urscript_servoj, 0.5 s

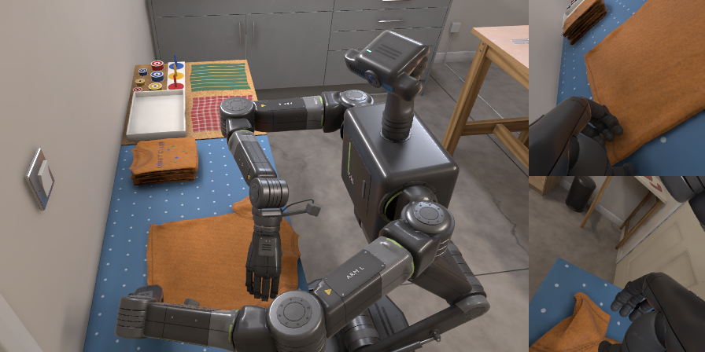R joints 95 6 -90 107 72 -56 28, 340 169 894, 0 0 -100, 20 98 0, 40, tips 15 19 125, 21 74 125, 4 75 125, -12 75 122, -28 77 109. L joints 91 31 -97 53 129 -66 -76, 609 174 815, 1 0 -100, -6 100 0, 37, tips 15 -21 124, 21 -74 125, 4 -73 125, -12 -72 122, -28 -74 109. Torso joints 223. Base. Camera 455 707 1714, -13 -74 -66, -99 15 2
servoj([1.6584, 0.1076, -1.5789, 1.8712, 1.2573, -0.9798, 0.4870]) # right
rq_move(149) # right
set_thumb([0.015, 0.019, 0.125]) # right
set_index([0.021, 0.074, 0.125]) # right
set_middle([0.004, 0.075, 0.125]) # right
set_ring([-0.012, 0.075, 0.122]) # right
set_little([-0.028, 0.077, 0.109]) # right
servoj([1.5824, 0.5326, -1.6937, 0.9192, 2.2441, -1.1460, -1.3268]) # left
rq_move(156) # left
set_thumb([0.015, -0.021, 0.124]) # left
set_index([0.021, -0.074, 0.125]) # left
set_middle([0.004, -0.073, 0.125]) # left
set_ring([-0.012, -0.072, 0.122]) # left
set_little([-0.028, -0.074, 0.109]) # left
set_torso([0.223])
set_base([0.000, 0.000, 0.0000])

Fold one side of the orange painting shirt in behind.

servoj([1.6585, 0.1070, -1.5785, 1.8695, 1.2587, -0.9800, 0.4856]) # right
rq_move(148) # right
set_index([0.021, 0.074, 0.126]) # right
set_middle([0.004, 0.074, 0.124]) # right
set_little([-0.027, 0.078, 0.109]) # right
servoj([1.5789, 0.5222, -1.6942, 0.9184, 2.2376, -1.1406, -1.3184]) # left
rq_move(192) # left
set_thumb([0.015, -0.028, 0.124]) # left
set_index([0.021, -0.065, 0.125]) # left
set_middle([0.004, -0.065, 0.125]) # left
set_ring([-0.012, -0.065, 0.122]) # left
set_little([-0.028, -0.067, 0.109]) # left
